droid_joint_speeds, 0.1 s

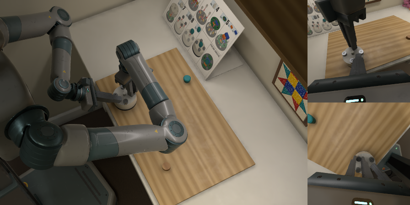R joints 59 19 -73 110 -116 104 159, 504 -28 72, 0 0 -100, -97 -25 0, 19. L joints 55 20 -110 138 -8 -100 92, 433 -23 72, 73 -31 -61, -39 -92 0, 0. Torso joints 775. Base. Camera 34 -846 1534, 30 42 -86, 80 -61 -2

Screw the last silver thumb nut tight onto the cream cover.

[0.00, -0.01, 0.00, -0.01, 0.00, 0.00, 0.01, 0.90, 0.00, 0.00, 0.00, 0.00, 0.00, 0.00, 0.00, 1.00, 0.000, 0.000, 0.000, 0.00]
